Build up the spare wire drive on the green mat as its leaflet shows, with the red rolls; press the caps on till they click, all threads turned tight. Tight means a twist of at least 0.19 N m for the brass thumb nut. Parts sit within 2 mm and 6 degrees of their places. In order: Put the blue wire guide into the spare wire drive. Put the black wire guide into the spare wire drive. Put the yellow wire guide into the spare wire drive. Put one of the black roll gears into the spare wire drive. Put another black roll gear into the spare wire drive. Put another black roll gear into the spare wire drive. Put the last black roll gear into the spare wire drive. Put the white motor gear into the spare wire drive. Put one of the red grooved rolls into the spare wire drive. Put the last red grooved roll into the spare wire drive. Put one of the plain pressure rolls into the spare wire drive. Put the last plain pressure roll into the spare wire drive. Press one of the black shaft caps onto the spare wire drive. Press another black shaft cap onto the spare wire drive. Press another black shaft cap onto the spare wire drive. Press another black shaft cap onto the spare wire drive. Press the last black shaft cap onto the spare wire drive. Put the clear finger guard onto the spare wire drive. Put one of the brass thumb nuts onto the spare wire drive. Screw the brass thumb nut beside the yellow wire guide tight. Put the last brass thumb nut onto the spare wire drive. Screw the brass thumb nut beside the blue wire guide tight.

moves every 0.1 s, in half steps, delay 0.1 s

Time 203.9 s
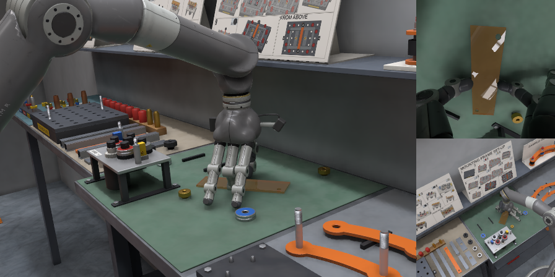C516 R512597490500600501461501408046t500463658i530624657m500533660r470625657e442499425

Rt500500504i500498502m500494499r500498501
Ri500495504m500493498r500497503
R499496502t500502501i500494505r500495504
R500494503i500495504r500495504
R500484503t500503498m500494498r500498502
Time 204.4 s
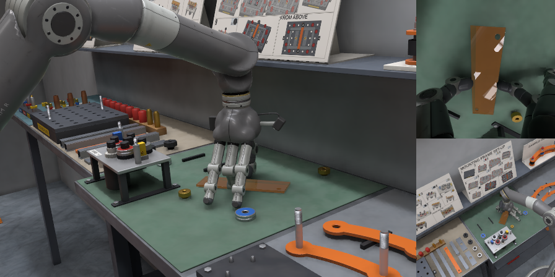C516 R512596490500600501461501408046t500463661i530620661m500532660r470620661e442499425

R500476500t500504497i500497502m500493498r500502498
R498476499t500505497i500497502
R500484500i500497503m500492497r500502498
hold
Rt500506497i500496503m500490496r500503498
